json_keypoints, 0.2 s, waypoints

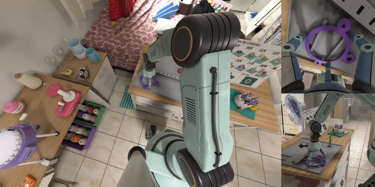R 419 272 23, 0 0 -100, -10 -99 0, 123, tips 0 -70 147, 59 34 147, -60 35 147. Base. Camera 26 225 704, 35 10 -93, 26 -96 0
{"arm": {"points": [419.1, 271.1, 142.6, 425.9, 342.4, 22.9, 411.5, 200.6, 22.4], "thumb": [0.0, -70.3, 146.8], "index": [59.3, 34.1, 147.0], "middle": [-59.9, 34.6, 147.1]}, "base": [0.0, 0.0, 0.000]}

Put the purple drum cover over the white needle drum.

{"arm": {"points": [418.7, 271.6, 146.6, 424.6, 333.3, 26.6, 412.8, 209.8, 26.6], "thumb": [0.0, -64.0, 147.6], "index": [51.2, 29.8, 147.8], "middle": [-51.8, 30.4, 147.9]}}
